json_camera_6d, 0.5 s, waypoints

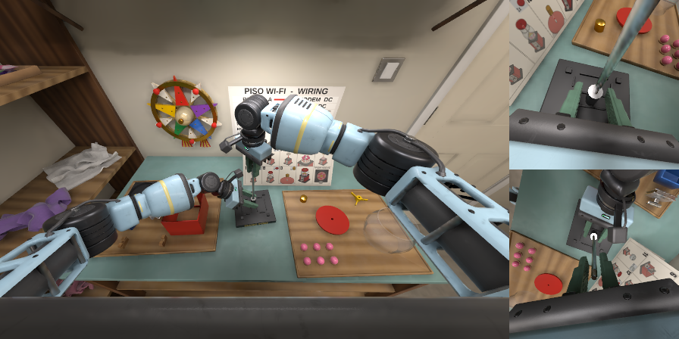R -5 5 571, 0 72 70, -68 -51 52, 19. L -4 127 689, 76 39 52, 14 69 -71, 38. Base. Head 0 44. Camera 628, 0 -72 -70
{"right": {"position": [-0.005, 0.005, 0.571], "rotation": [-0.730, 0.476, -0.491, -0.684, -0.512, 0.520], "gripper": 0.019}, "left": {"position": [-0.004, 0.127, 0.689], "rotation": [0.632, -0.614, -0.474, 0.135, 0.689, -0.712], "gripper": 0.038}, "base": [0.000, 0.000, 0.000], "head": [0.000, 0.769]}

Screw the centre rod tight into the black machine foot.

{"right": {"position": [-0.005, 0.005, 0.570], "rotation": [0.120, 0.696, -0.708, -0.993, 0.081, -0.089], "gripper": 0.019}, "left": {"position": [-0.004, 0.127, 0.689], "rotation": [0.631, -0.614, -0.474, 0.135, 0.689, -0.712], "gripper": 0.038}, "base": [0.000, 0.000, 0.000], "head": [-0.001, 0.769]}
